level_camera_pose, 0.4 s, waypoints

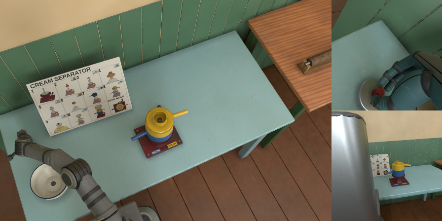R -568 1516 522, 0 100 0, -47 0 88, 18, tips 13 23 104, 17 55 105, 3 54 105. Base. Camera 2266, 5 91 42, 100 -5 0
R358879380500600500453500588018t500500500i500500500m500500500 B500500500

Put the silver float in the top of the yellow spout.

R358880381500600500453500588006t500506500i500493500m500492500
